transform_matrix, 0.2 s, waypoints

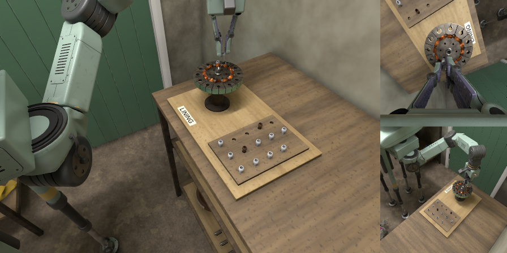R 699 65 194, 0 -1 -100, -87 49 -1, 9. Base. Camera 354 -401 501, 30 62 -73, 87 -49 -6
matrix: -0.495 -0.869 0.003 0.699 -0.869 0.495 -0.006 0.065 0.004 -0.006 -1.000 0.194; gripper: 0.009
base: 0.000 0.000 0.000

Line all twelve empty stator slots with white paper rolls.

matrix: -0.495 -0.869 -0.002 0.688 -0.869 0.495 -0.002 0.102 0.003 0.000 -1.000 0.192; gripper: 0.007
